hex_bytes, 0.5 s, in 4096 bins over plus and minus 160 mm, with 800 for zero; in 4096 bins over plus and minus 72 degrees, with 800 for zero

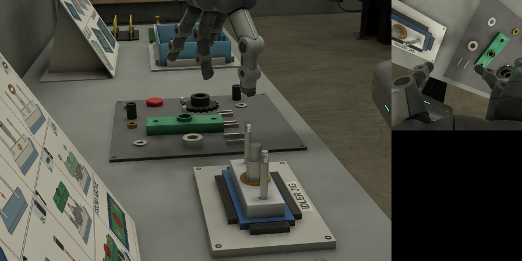R 41 226 870, 0 100 -1, -50 1 87, 96, tips 0 -67 176, 30 124 157, 0 53 178, -30 125 157. Camera 1231, -1 35 94, 100 2 0

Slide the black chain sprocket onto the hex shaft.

60CD438E37FF80980B9198008B1802800800800800784801800800800
